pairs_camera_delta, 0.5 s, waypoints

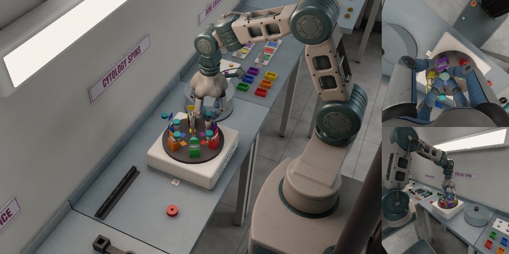R 55 -47 1318, 1 72 69, -59 57 -58, 46, tips 0 -46 157, 20 0 158, 0 19 157, -20 0 157. Base. Camera 1055, -1 -72 -69

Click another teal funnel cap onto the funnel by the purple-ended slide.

position x=+0 y=+8 z=+5 rotation rx=+0.1 ry=+0.0 rz=+0.1 grip=-2 thumb thumb_x=+0 thumb_y=+0 thumb_z=+1 index index_x=-3 index_y=+0 index_z=-1 middle middle_x=+0 middle_y=-2 middle_z=-1 ring ring_x=+2 ring_y=+0 ring_z=-1 | base forward=+0 left=+0 turn_left=+0.0
